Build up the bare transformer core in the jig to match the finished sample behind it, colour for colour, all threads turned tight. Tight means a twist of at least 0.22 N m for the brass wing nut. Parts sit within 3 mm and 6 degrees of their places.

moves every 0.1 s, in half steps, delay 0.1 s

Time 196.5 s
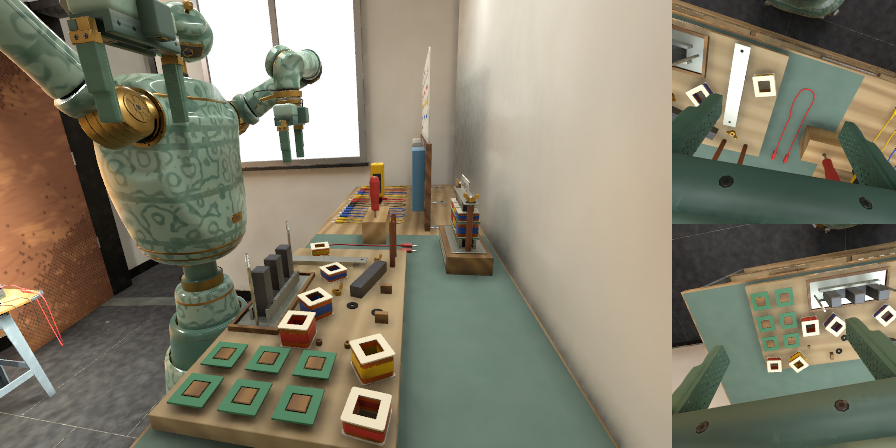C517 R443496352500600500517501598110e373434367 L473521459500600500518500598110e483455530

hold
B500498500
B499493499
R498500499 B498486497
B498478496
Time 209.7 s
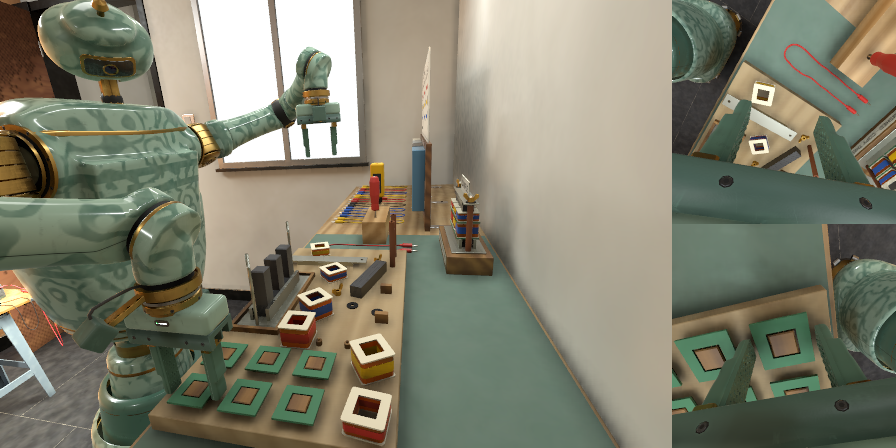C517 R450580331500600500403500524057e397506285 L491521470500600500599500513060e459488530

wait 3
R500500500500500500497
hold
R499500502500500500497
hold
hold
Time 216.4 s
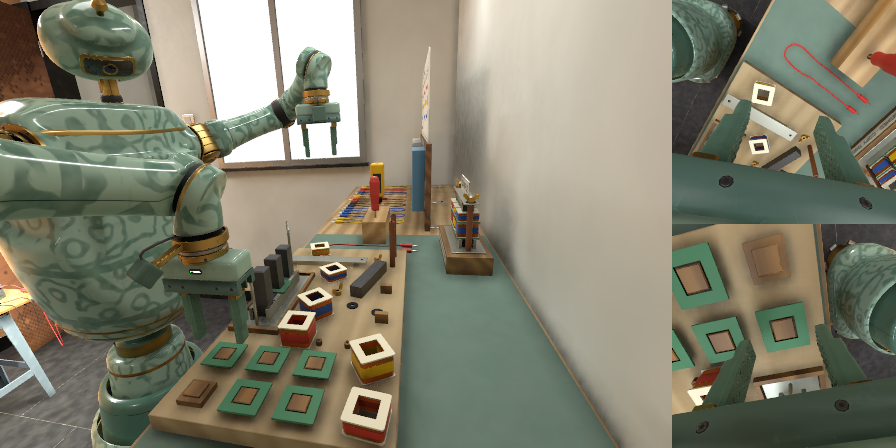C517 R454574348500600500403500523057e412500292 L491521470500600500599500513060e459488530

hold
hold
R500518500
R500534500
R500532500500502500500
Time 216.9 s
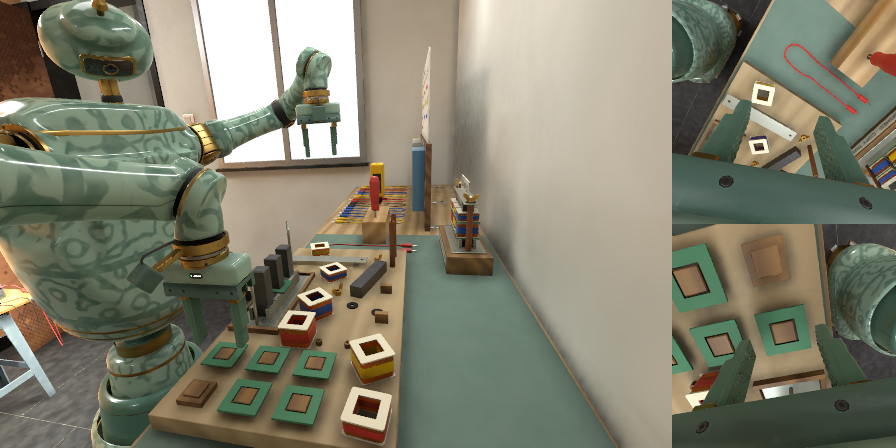C517 R454575348500600500403500523057e412501292 L491521470500600500599500513060e459488530

R499520502
R499508502
hold
hold
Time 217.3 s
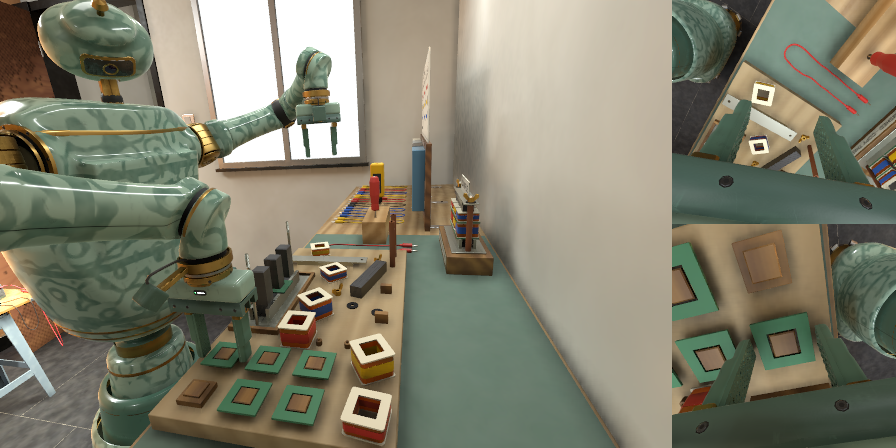C517 R454580348500600500403500524057e413504292 L491521470500600500599500513060e459488530

R498500499500500500489
hold
hold
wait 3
R500488500
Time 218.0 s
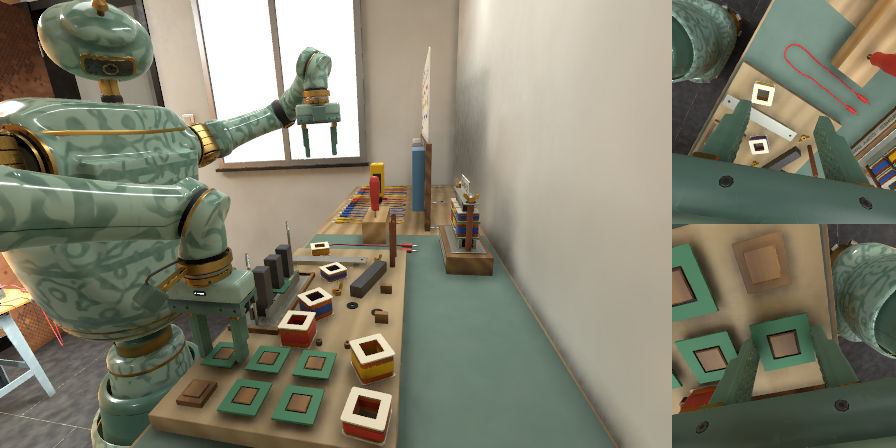C517 R454580348500600500403500524049e413504292 L491521470500600500599500513060e459488530

R500474500
R499458502
R499442502
R500428500
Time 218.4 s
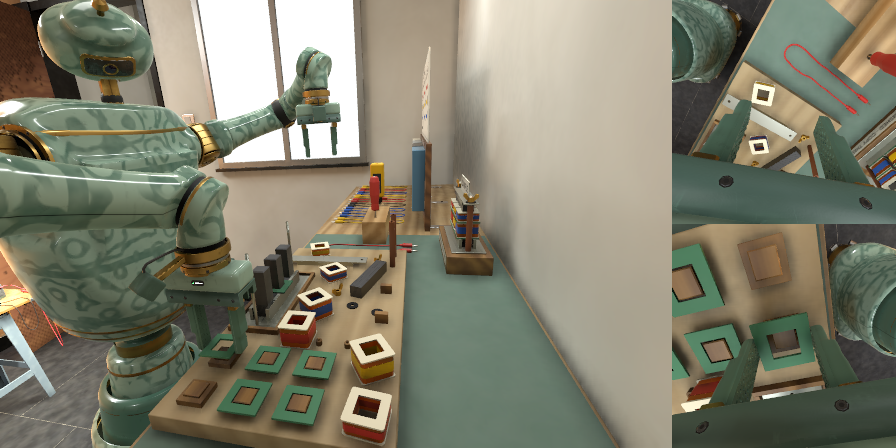C517 R454575348500600500403500524049e412501292 L491521470500600500599500513060e459488530

R501418503
R504410519
R511404538
R521414564
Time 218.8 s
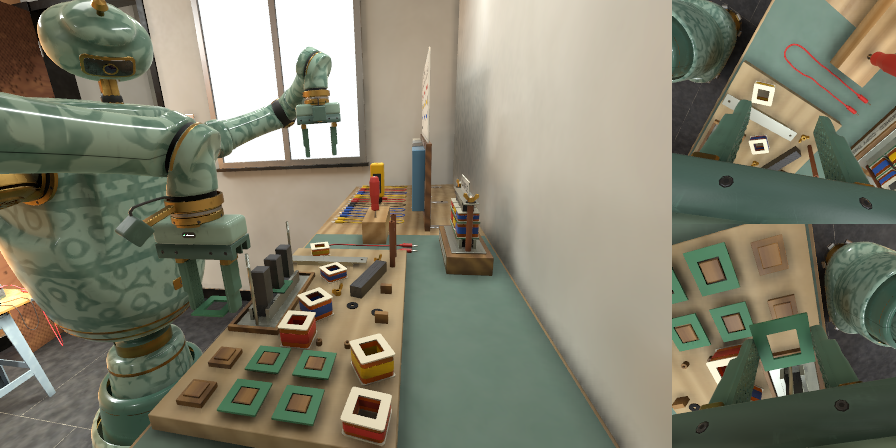C517 R455555351500600500403500524049e412488294 L491521469500600500599500513060e459488530

R528432585
R531458599
R530486601
R521526574
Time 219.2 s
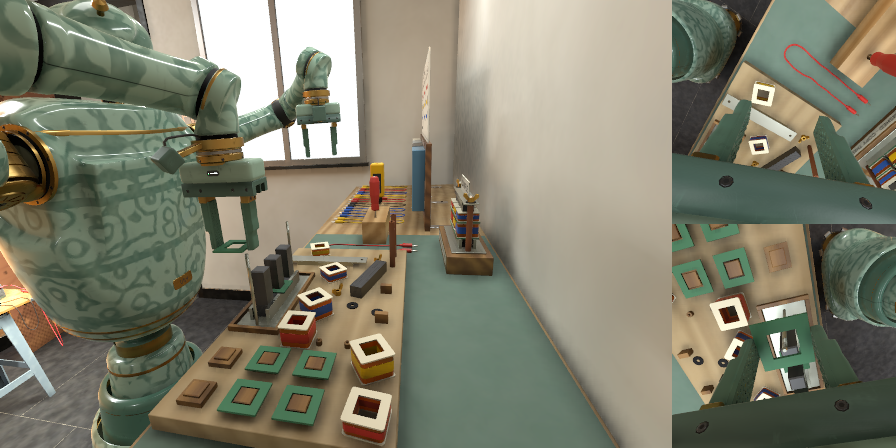C517 R461543369500600500403500524049e427478309 L491521470500600500599500513060e459488530

R512558536
R504562512
R501548503
R498524499
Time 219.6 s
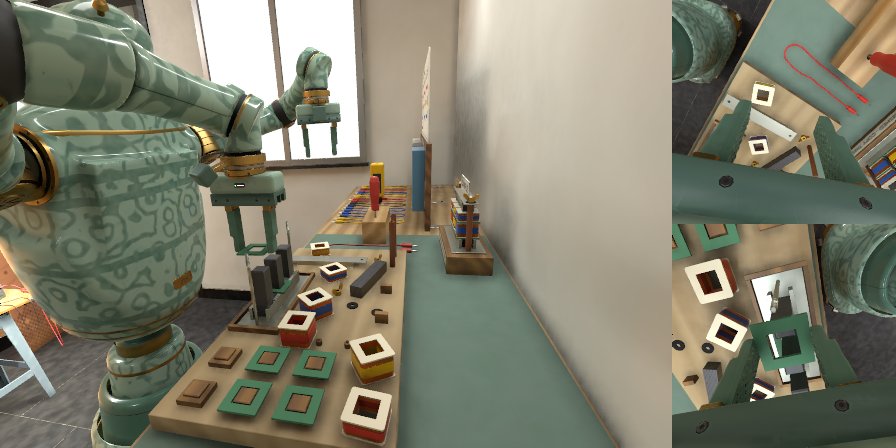C517 R464552377500600500403500524049e433483313 L491521469500600500599500513060e459488530

hold
hold
R500500500
hold
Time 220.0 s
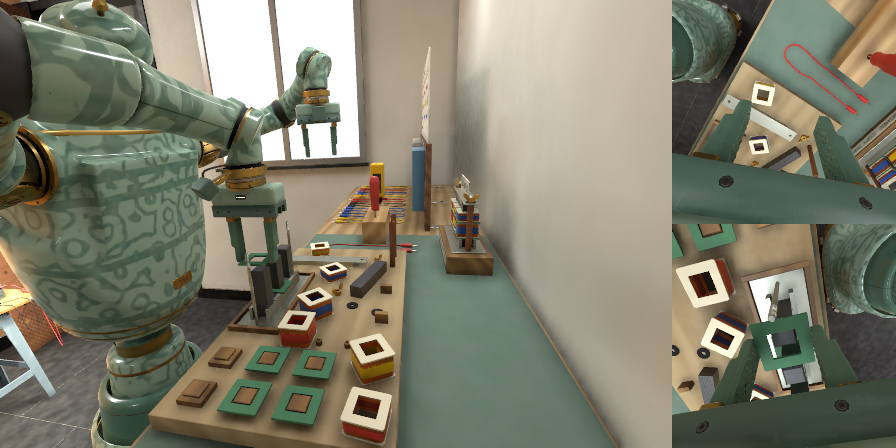C517 R464555377500600500403500524049e433485313 L491521470500600500599500513060e459488530

hold
R499508502
R499516502498500499500
R498520499
R498520499
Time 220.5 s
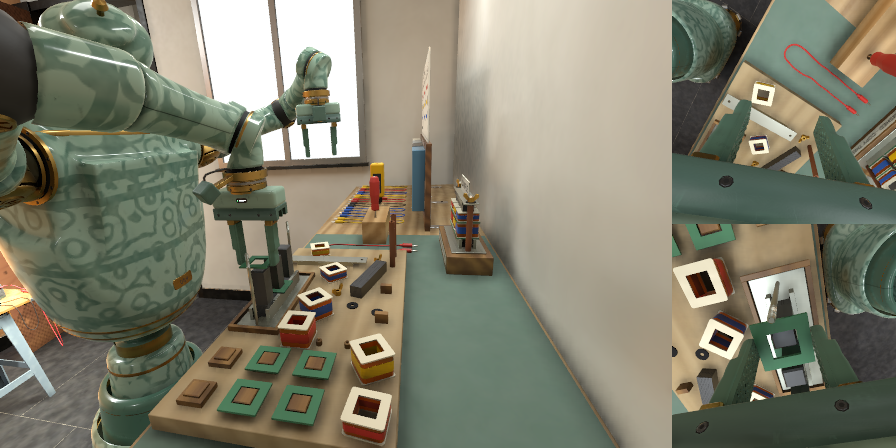C517 R464557377500600500403500524049e434486313 L491521470500600500599500513060e459488530

R498524499e505510503
R500530500
R500538500
R500546500
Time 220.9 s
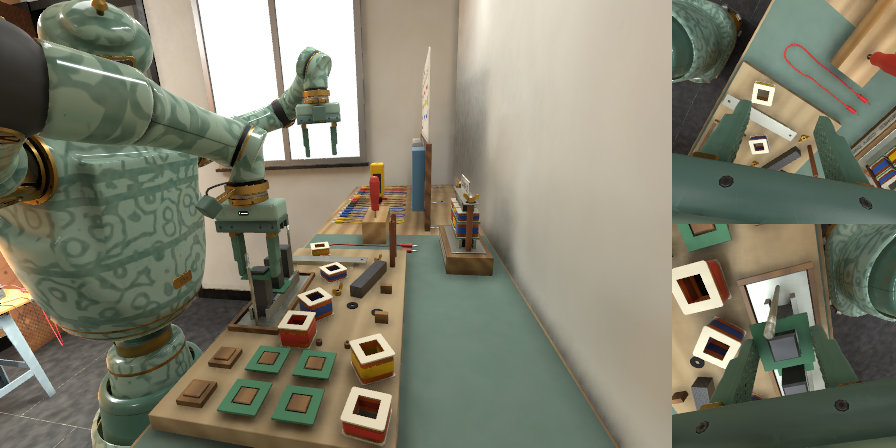C517 R464564377500600499403501524049e435490313 L491521470500600500599500513060e459488530

R500548500
R497544501
R497532501
R500518500
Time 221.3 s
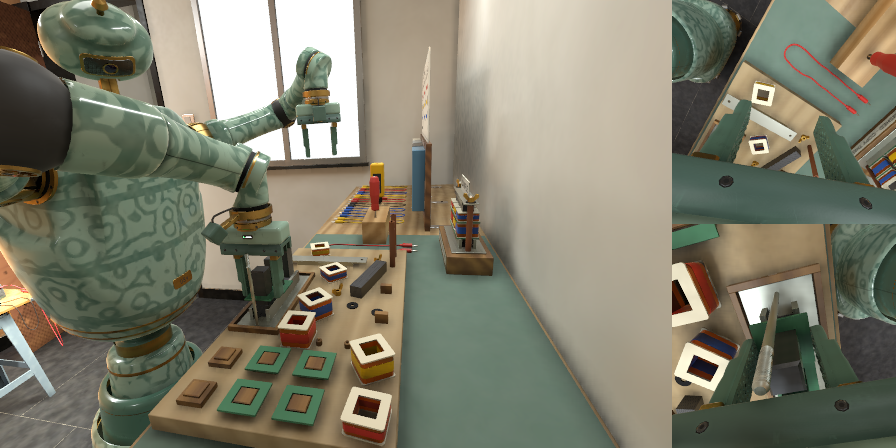C517 R464574377500600499403500524049e437497314 L491521470500600500599500513060e459488530

R500508500
hold
hold
R498500499500500500511
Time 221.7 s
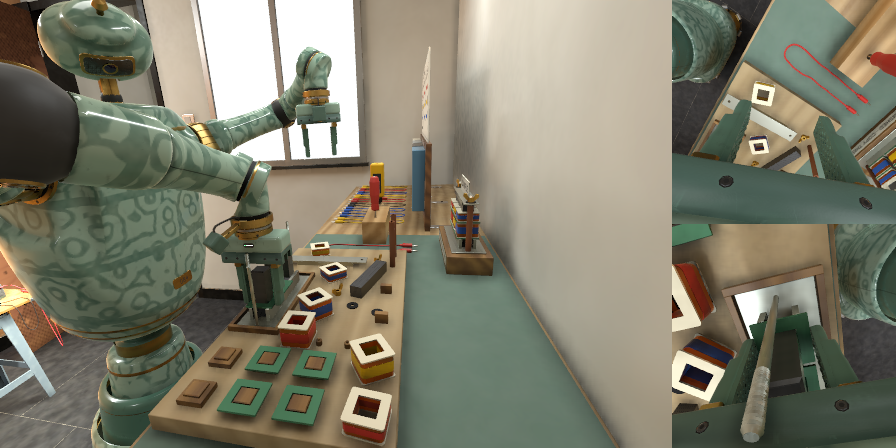C517 R464575377500600499403501524049e437497314 L491521470500600500599500513060e459488530

hold
hold
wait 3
R500476500
R499452502
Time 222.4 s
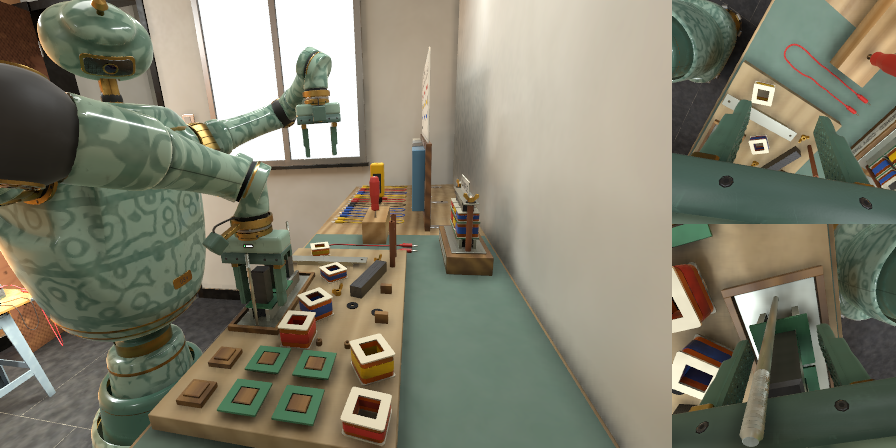C517 R464576377500600499403501524060e437498313 L491521470500600500599500513060e459488530

R499432502
R498420499
R501414496
R502416487502500501500
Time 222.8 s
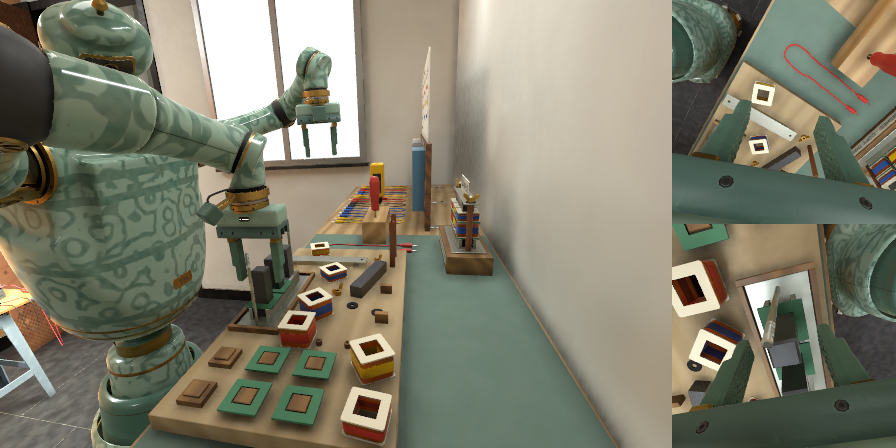C517 R464559377501600500403501524060e433486313 L491521470500600500599500513060e459488530

R508426458508500498500
R516442424514500497497
R520478403519500496500
R523516398519500496500
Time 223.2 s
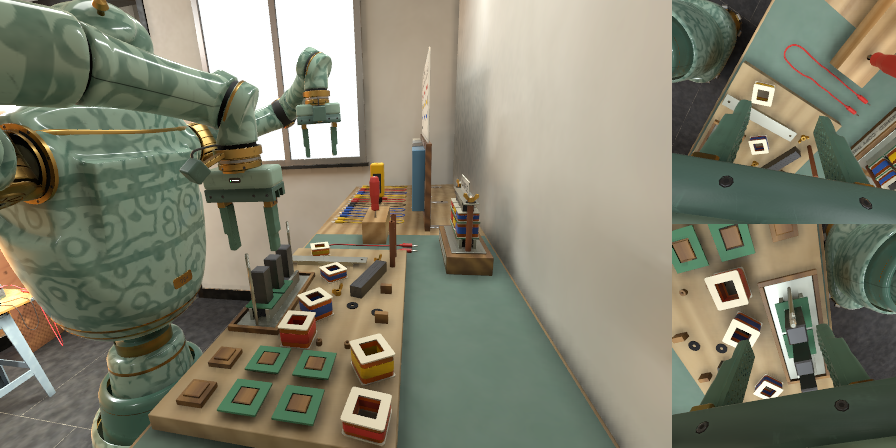C517 R466546368502600505403501524057e424483305 L491521470500600500599500513060e459488531

R521554409517500497500
R518578425514500497500
R512594448509500497500
R508596469505500496500
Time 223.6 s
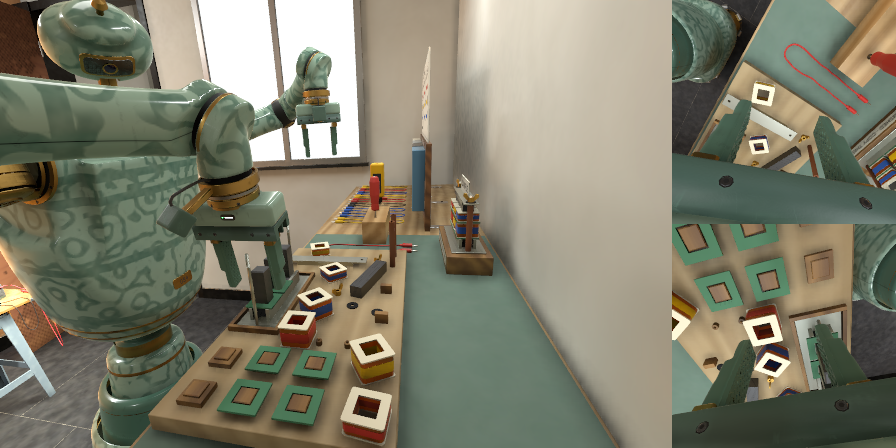C517 R470555348504598519403500524057e412497292 L491521470500600500599500513060e459488531

R503576488
R499552497
R500526500500500500500
R499508502
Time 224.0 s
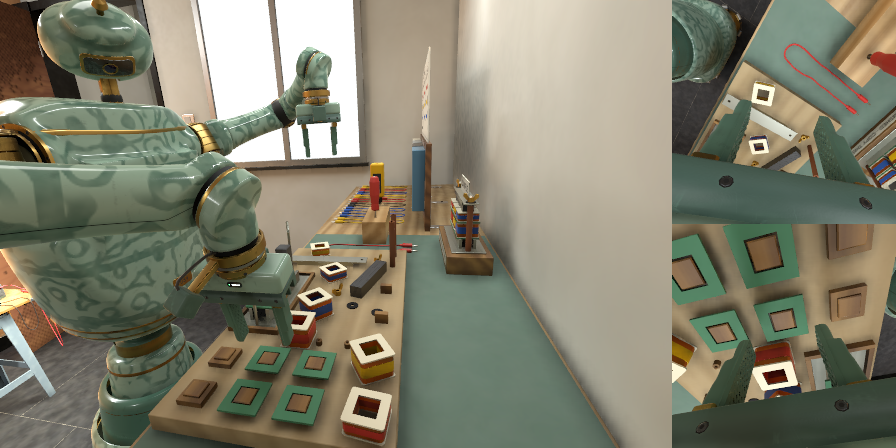C517 R471573344505598522403500523057e410507290 L491521470500600500599500513060e459488530

hold
hold
R500518500
R498534499
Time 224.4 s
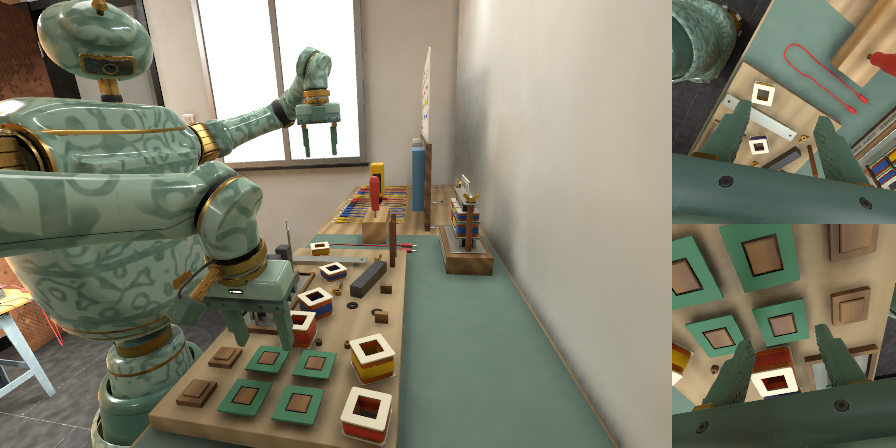C517 R471574344505597522403500523057e410508290 L491521470500600500599500513060e459488530

R497532501e503510502
R499520502e502504501
R499510502e502504501
hold
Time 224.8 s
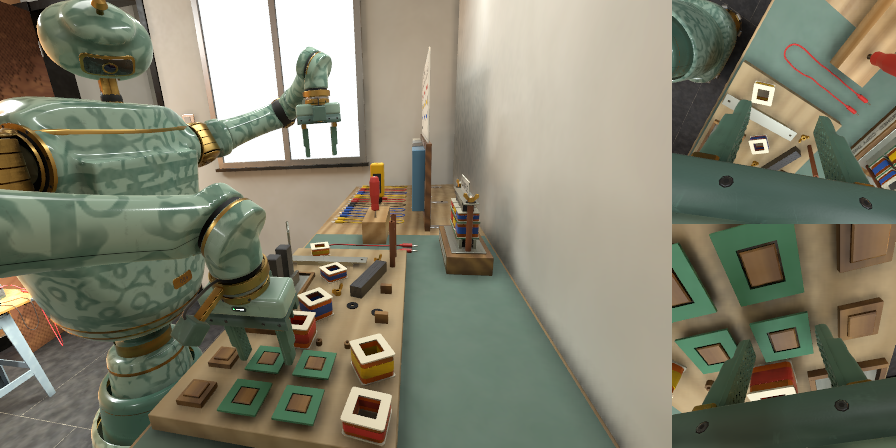C517 R471580344505597522403500523057e411510291 L491521470500600500599500513060e459488530

hold
R500498500500500500489
hold
hold
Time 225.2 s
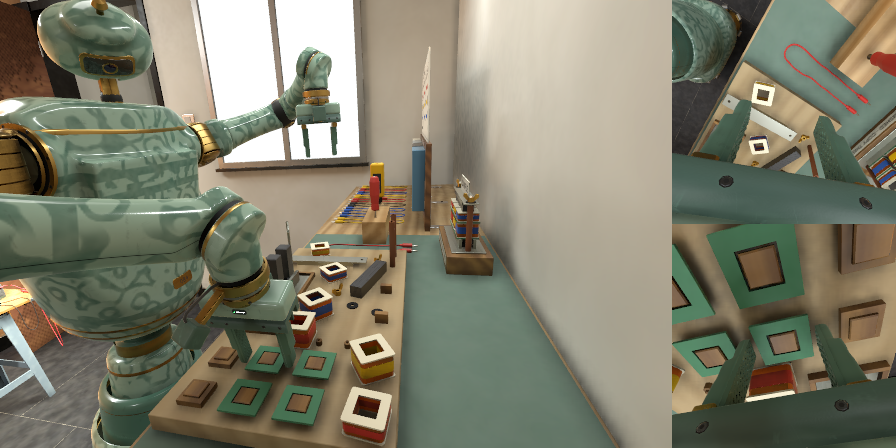C517 R471580344505597522403500523049e411510291 L491521470500600500599500513060e459488530

hold
R498498499
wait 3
R500484500
R499464502
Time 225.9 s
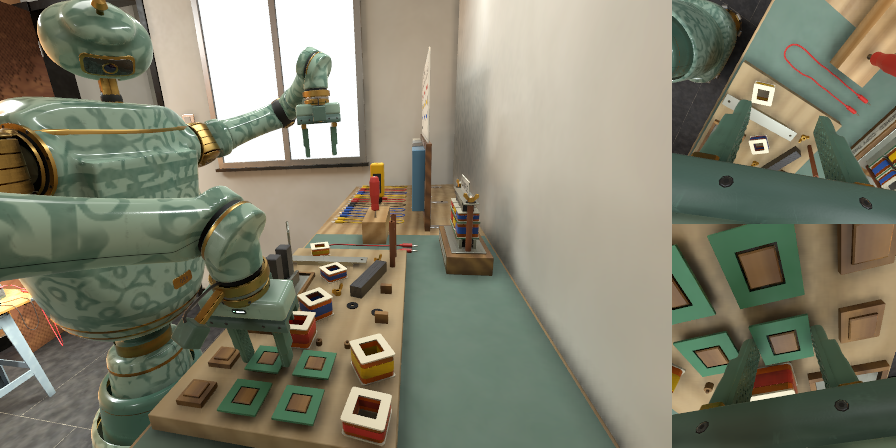C517 R471580344505597522403500523049e411509291 L491521470500600500599500513060e459488530

R498440503
R498420506
R497404522
R498398544e516444513
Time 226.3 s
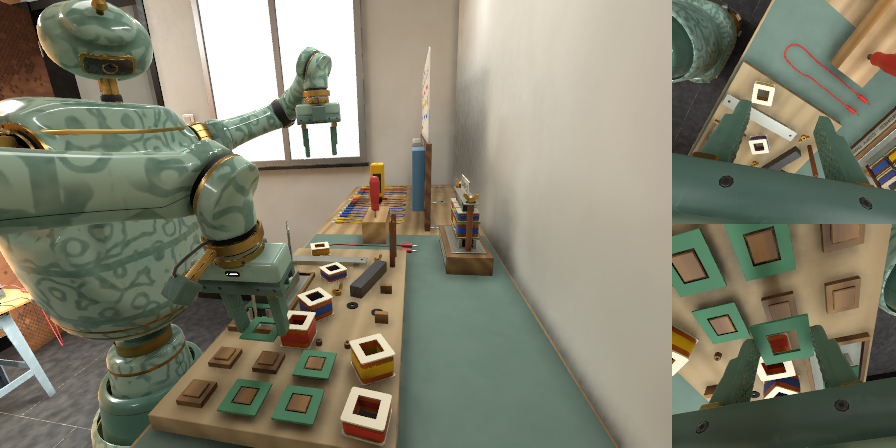C517 R471565345506597522403500524049e410504290 L491521470500600500599500513060e459488530

R498404568e533438526
R497416589
R497432603
R497448610
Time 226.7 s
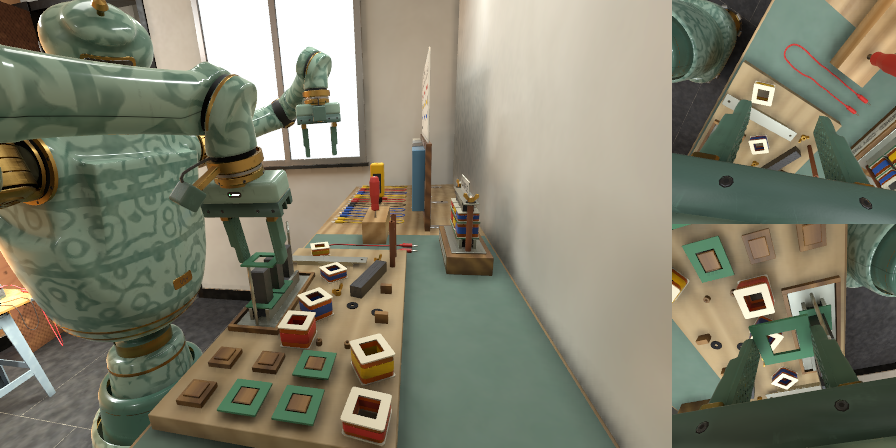C517 R471544364505598521403500524049e419489298 L491521470500600500599500513060e459488530

R496464617
R495478621
R497496622
R497516618
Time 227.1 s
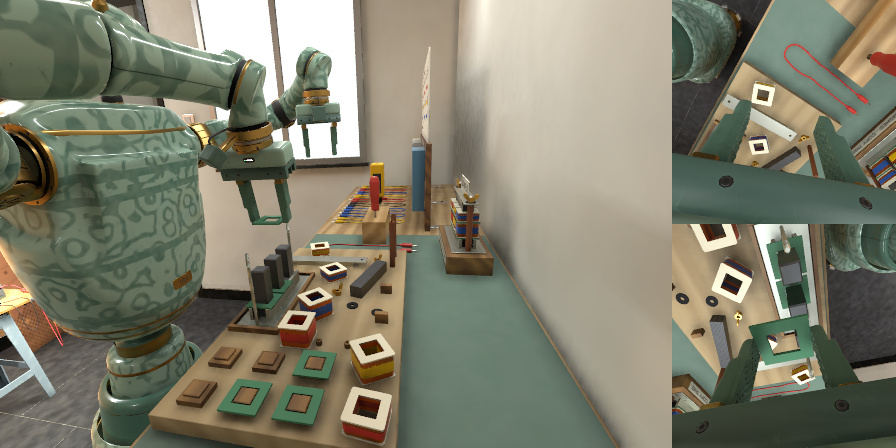C517 R470539386505598521403500524049e430483310 L491521470500600500599500513060e459488530

R498546587
R498568554e536524540
R499564523e521532519
R499550504e511528502
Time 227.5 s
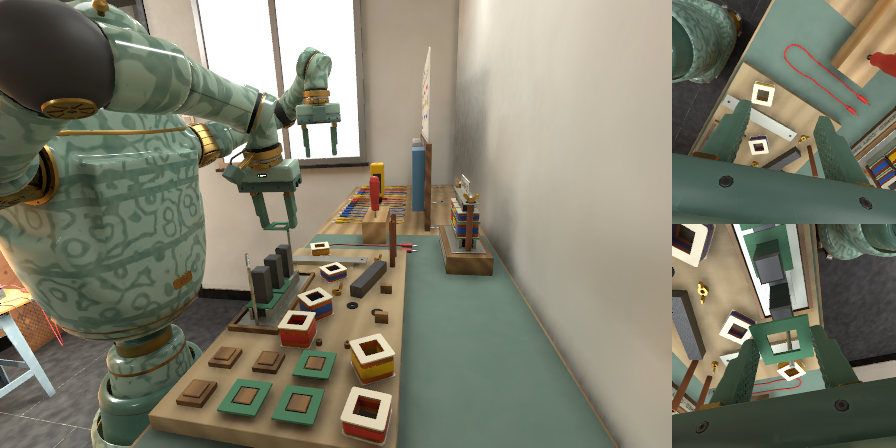C517 R470550403505598521403500523049e441484324 L491521470500600500599500513060e459488530

R499528497e503518495
hold
hold
hold
R499508502
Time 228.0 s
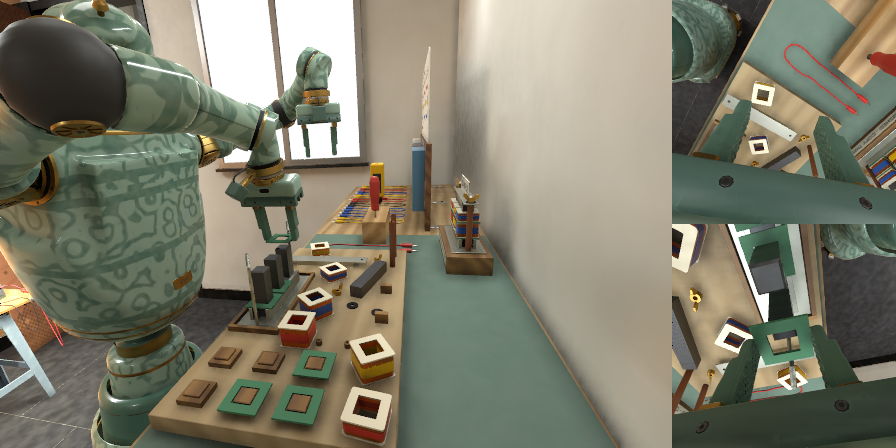C517 R470555403506597522403500523049e442488324 L491521470500600500599500513060e459488530

R501516503499502502500
R501520503
R500520500
R498524499
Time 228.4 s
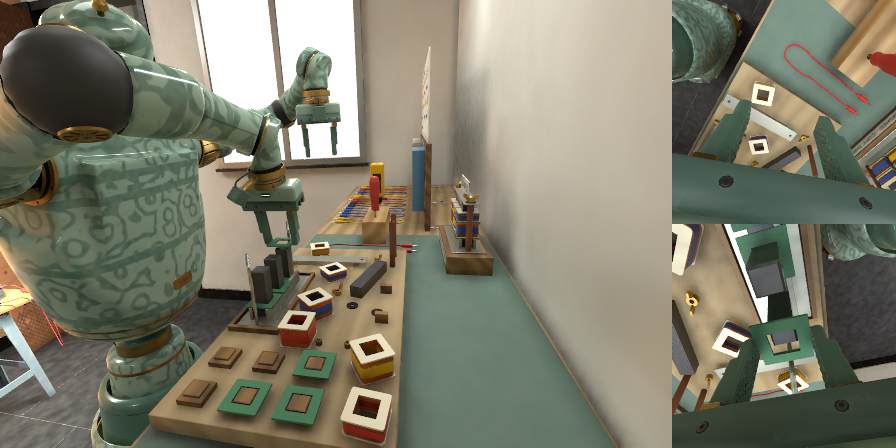C517 R470558404505598521403500524049e443489325 L491521470500600500599500513060e459488530

R498530499
R499540502
R500546500
R500550500501500498500
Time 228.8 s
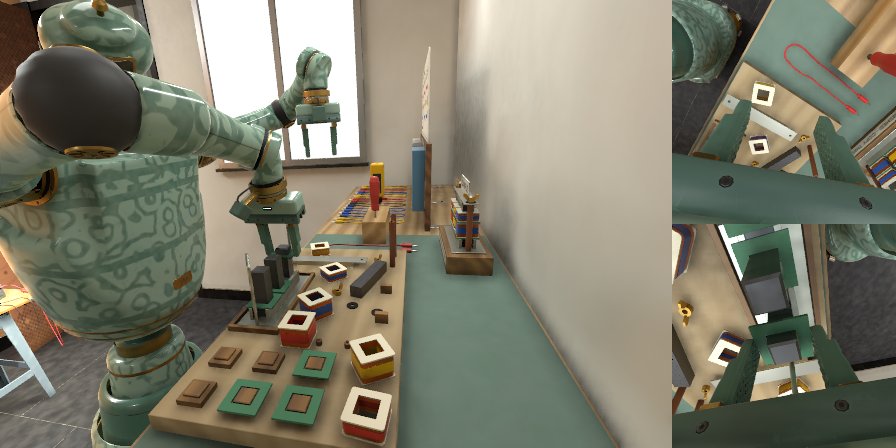C517 R470564403505598521403500524050e444494325 L491521470500600500599500513060e459488530

R499546502
R497532501
R498518499
R500508500
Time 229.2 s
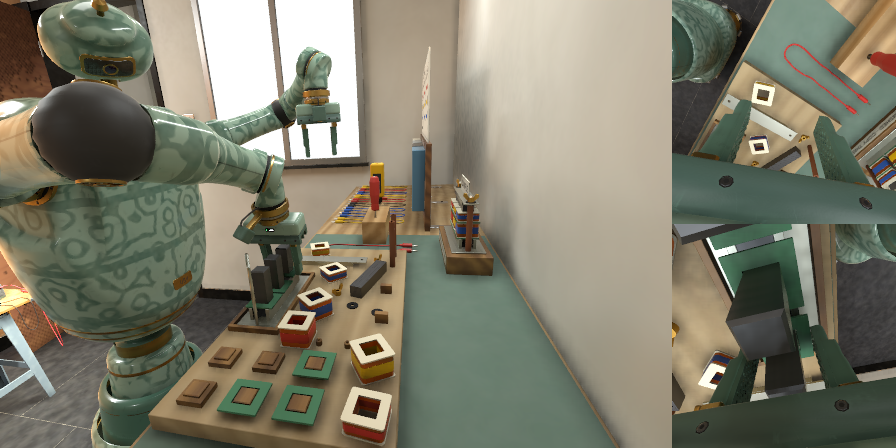C517 R470574403505597522403500524050e445500326 L491521469500600500599500513060e459488530

hold
hold
R500500500500500500511
hold
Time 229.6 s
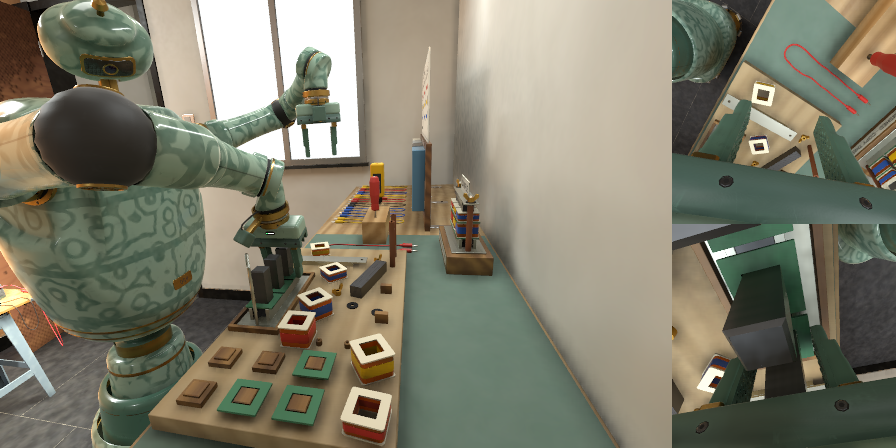C517 R470575403506597522403500524049e445501326 L491521470500600500599500513060e459488530

hold
R497498501
hold
hold
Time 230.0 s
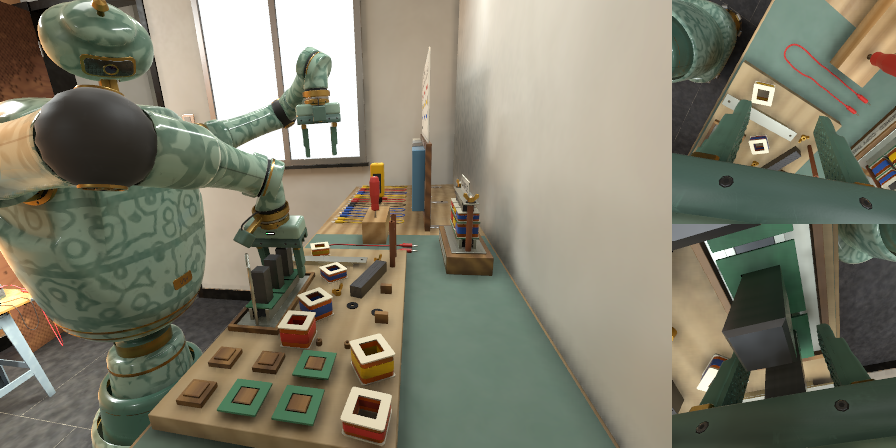C517 R470575404506597522403500524060e445501326 L491521470500600500599500513060e459488530

hold
R500474500
R500446500
R499424497
R499414490497500501500
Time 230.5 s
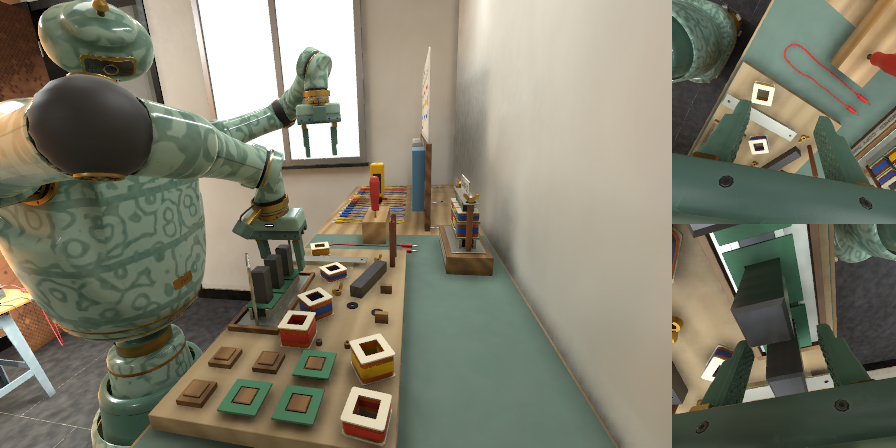C517 R470569403506597522403500524060e445497325 L491521470500600500599500513060e459488530

R508416455
R518426418496500502503
R524448389493498503500
R528472377493498503500
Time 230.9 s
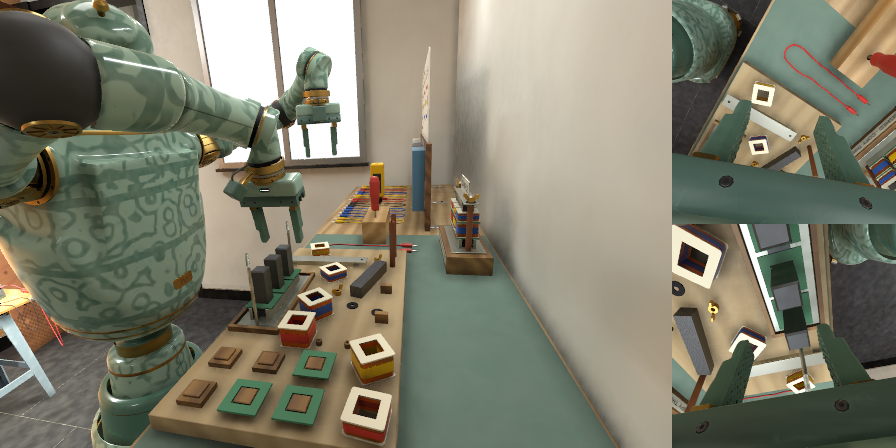C517 R473550391505598519403500524064e435486315 L491521470500600500599500513060e459488530

R529502375493500503500
R528528380492500502500
R523562398
R517586423496500499500
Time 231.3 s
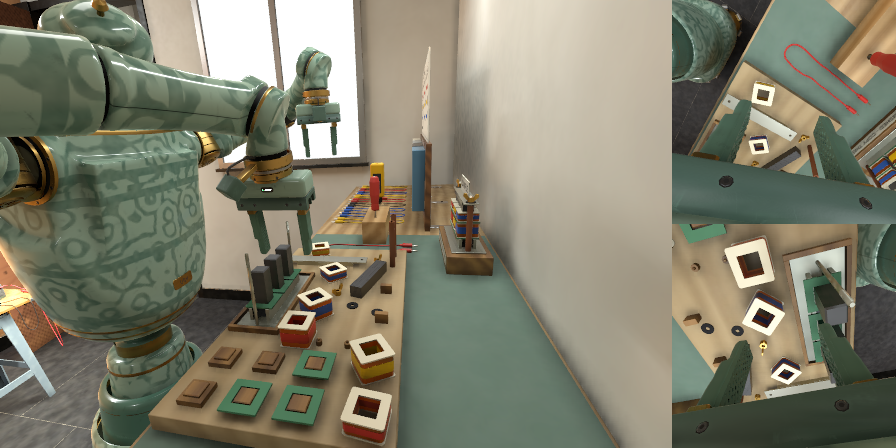C517 R478551368504599516403500523063e428490305 L491521470500600500599500513060e459488530

R508580458
R503558485
R498530496e503508502
R498510499e500498500
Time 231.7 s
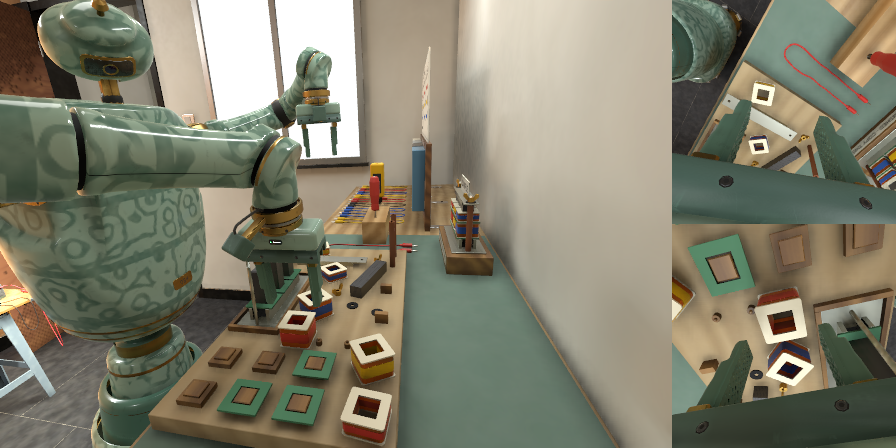C517 R480567358503599514403500523063e426500301 L491521469500600500599500513060e459488530

hold
hold
R500516500499502502500
R500534500
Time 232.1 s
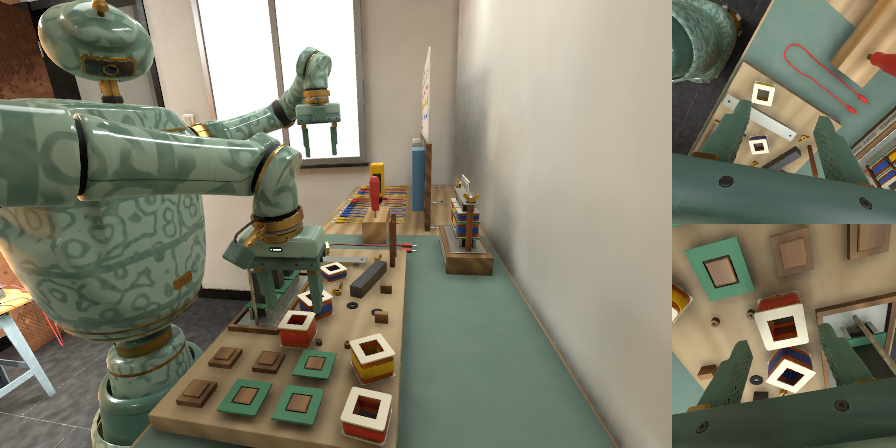C517 R480568357504599514403500523063e427500302 L491521470500600500599500513060e459488530

R500538500
R500530500
R497520501
R497514501
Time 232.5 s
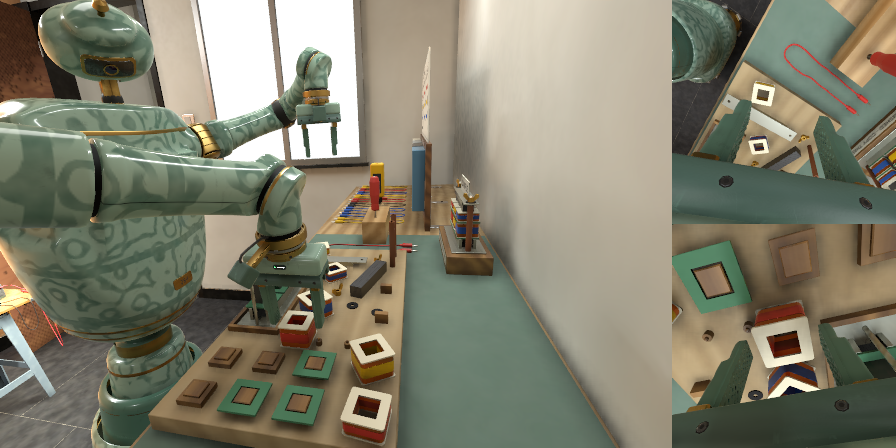C517 R481575357503599513403499524063e427504302 L491521469500600500599500513060e459488530

R498508499
hold
hold
R500498500500500500479
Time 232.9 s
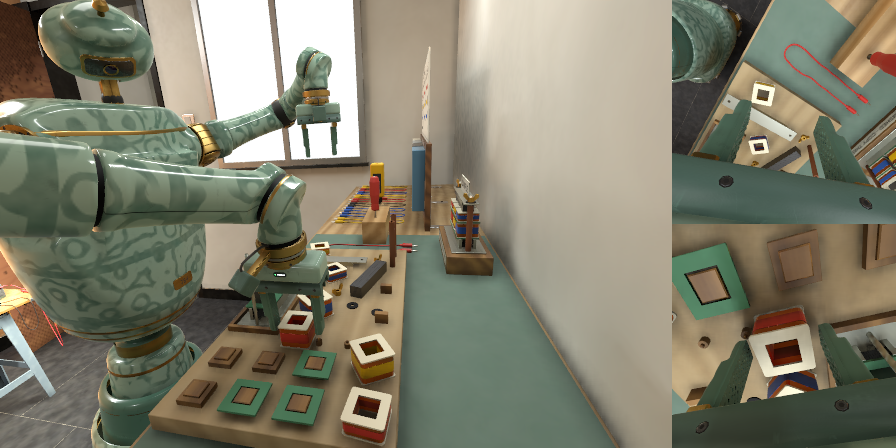C517 R480577357503599513403500524063e427505302 L491521470500600500599500513060e459488530

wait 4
R499500502500500500495
hold
hold
R499486502
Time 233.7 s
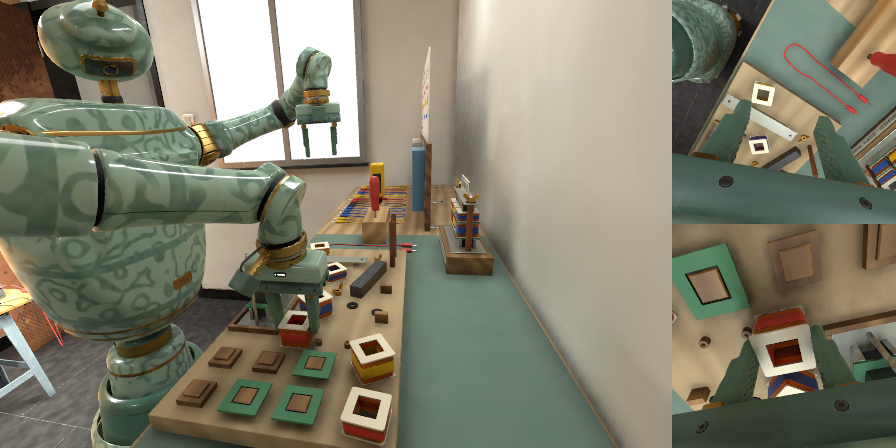C517 R480577357503599513403499524047e428505302 L491521469500600500599500513060e459488530

R499470502
R499446502
R497428508
R490418534
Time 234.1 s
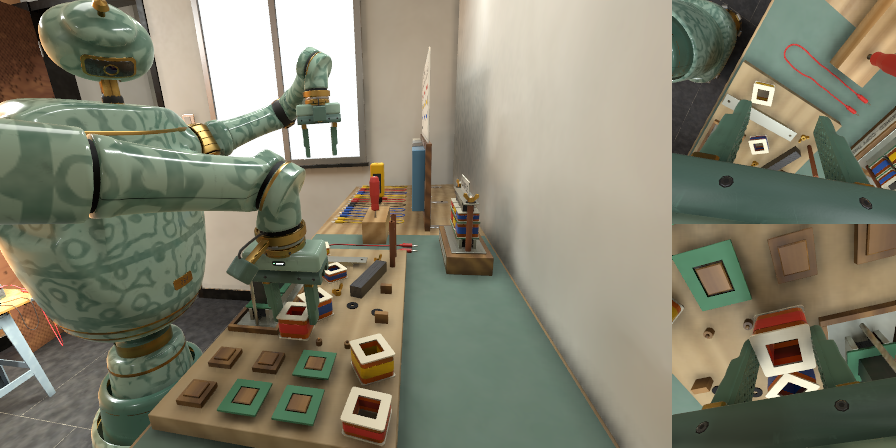C517 R480571357503599513403499524047e427502302 L491521470500600500599500513060e459488530

R485418564
R481424583
R478430593
R474438598500500500500
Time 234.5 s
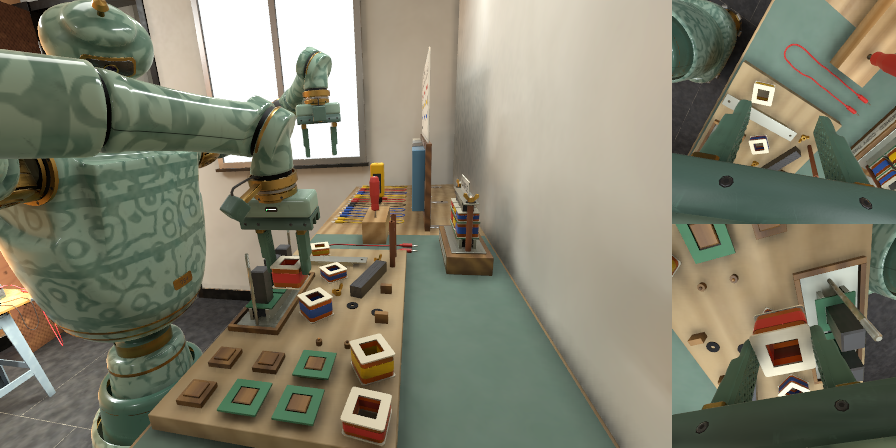C517 R478555369503599513403500524047e430491307 L491521470500600500599500513060e459488530

R473444600e530442567
R474452605
R475464603
R480502578
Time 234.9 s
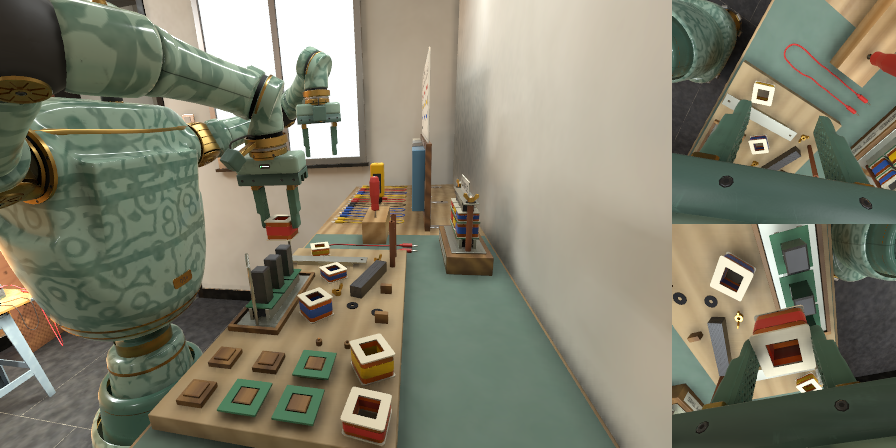C517 R473543391503599513403500524047e437479321 L491521470500600500599500513060e459488530

R488536547
R494548520502500501500
R498540503
R498522499
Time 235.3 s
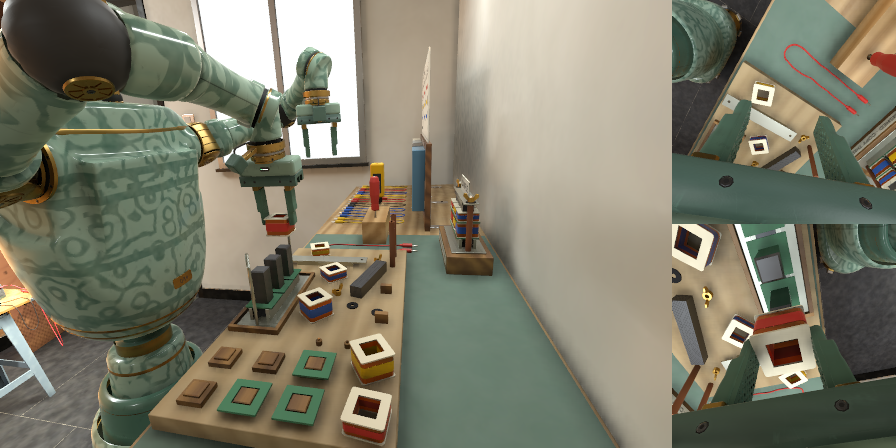C517 R470548403503599513403499524047e442480330 L491521470500600500599500513060e459488530

hold
hold
hold
R499508497
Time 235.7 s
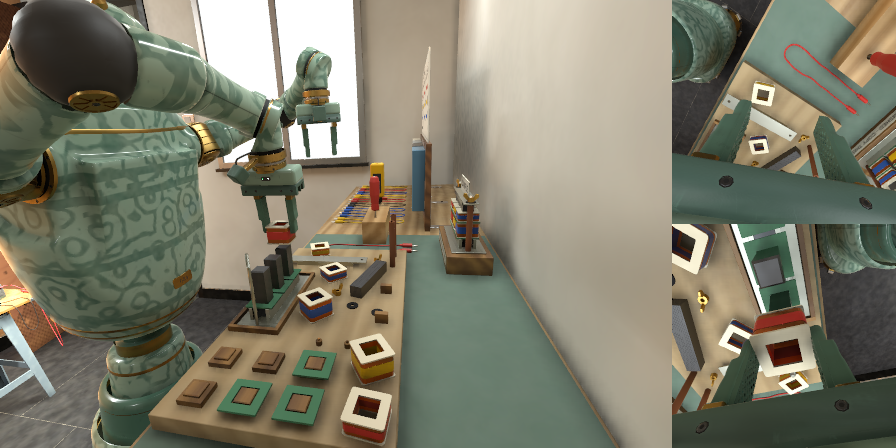C517 R470551403503599513403499524047e443482330 L491521470500600500599500513060e459488531

R499516497
R498520499
R497522501
R497534501
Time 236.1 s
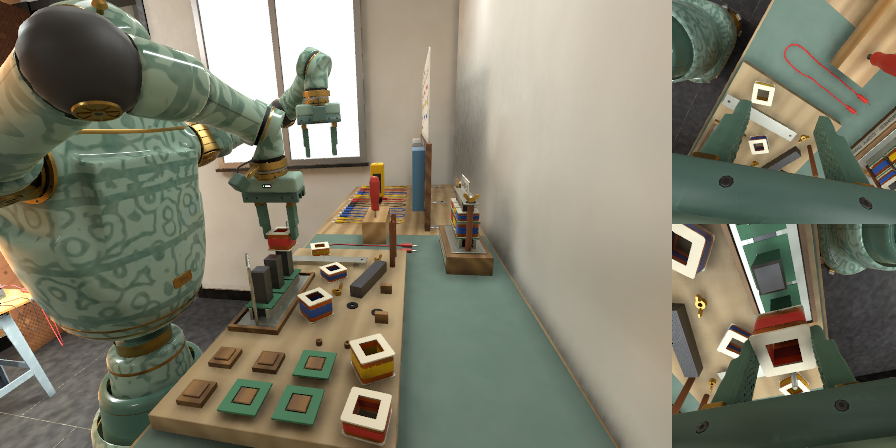C517 R470555403503599513403499524047e443484330 L491521470500600500599500513060e459488531

R498546499
R500550500
R500548500
R498534499
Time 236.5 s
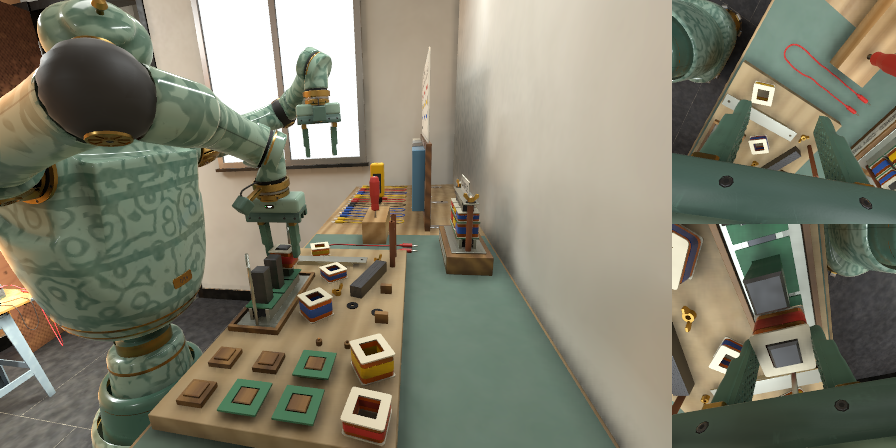C517 R470566403502599513403499524047e446492330 L491521470500600500599500513060e459488531

R498520499
hold
hold
hold
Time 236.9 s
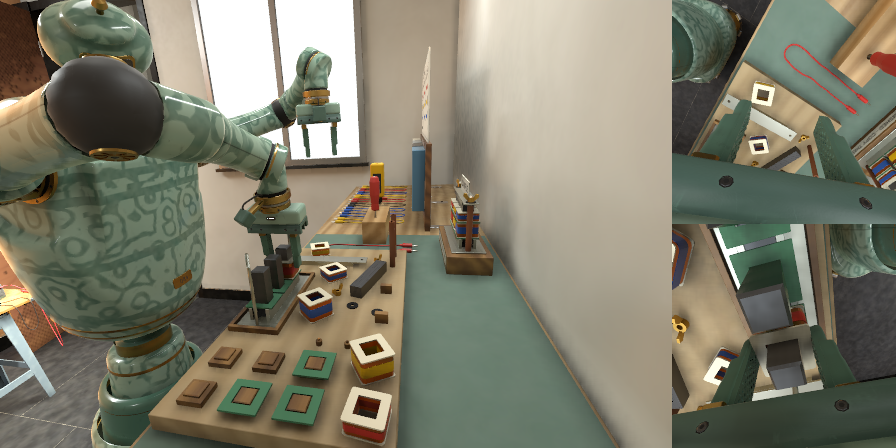C517 R470569403503599513403499524047e446494330 L491521470500600500599500513060e459488531

R500500500500500500510
hold
hold
R497498501
hold
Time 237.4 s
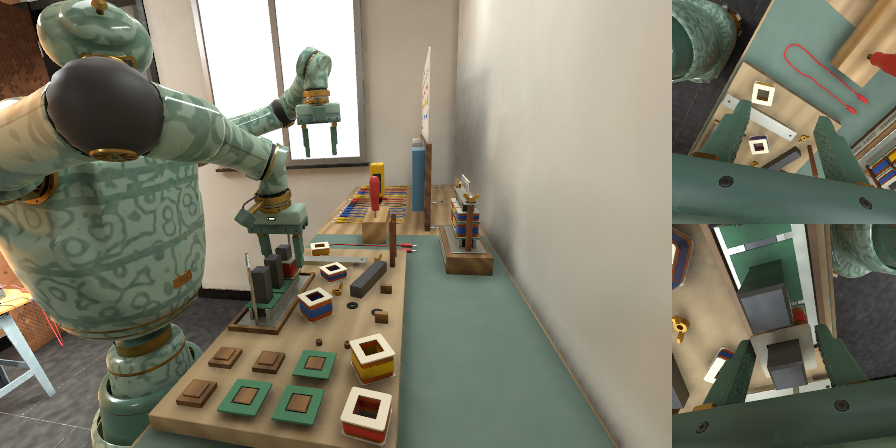C517 R470570403503599513403499524057e446494330 L491521470500600500599500513060e459488530

hold
hold
R500474500
R502448497
R509432482497496501500
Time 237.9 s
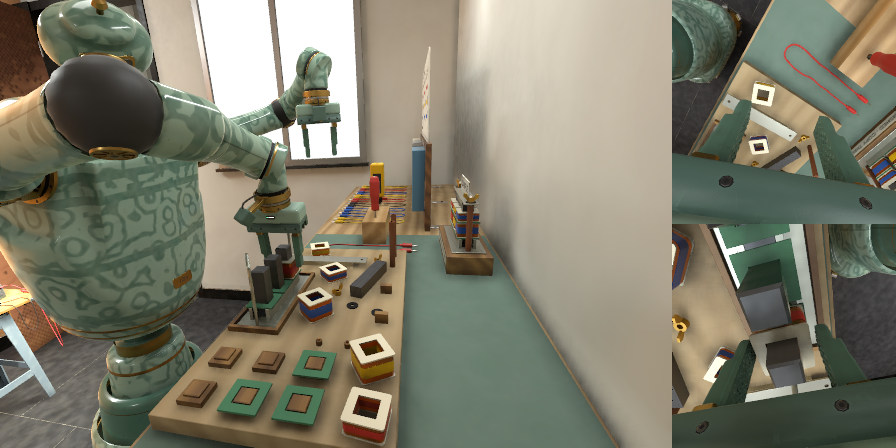C517 R470567403503599513403499524057e446493330 L491521470500600500599500513060e459488530

R521432461497490501500
R540450428496482499500
R557474401493476500505
R565490390493474500500
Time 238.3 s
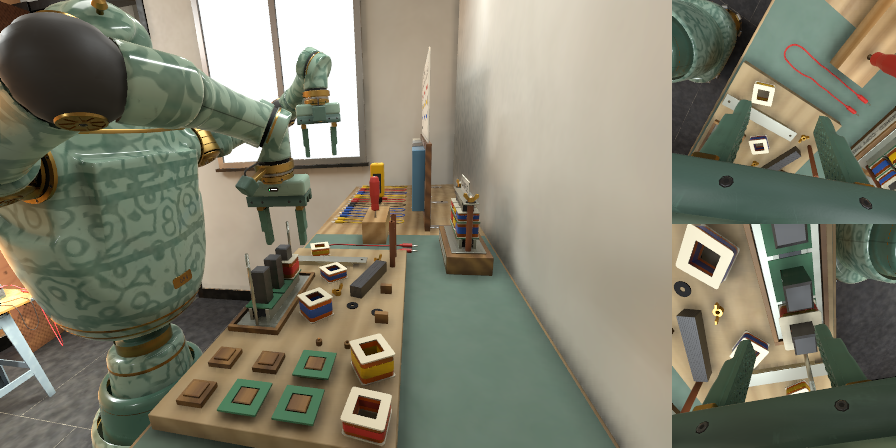C517 R477553391502599511401500514057e440487322 L491521470500600500599500513060e459488531

R566498388493474500500
R565506385493474500500
R565512385493474500500
R567518386492474497500
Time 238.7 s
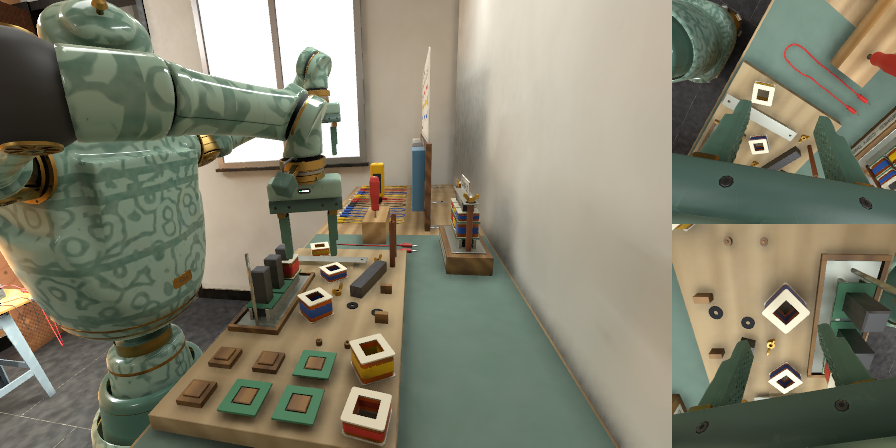C517 R489553370499600507400499497062e438492316 L491521470500600500599500513060e459488531

R565526390492474497500
R561540396492476497500
R553552408492478497500
R535554439493486496500
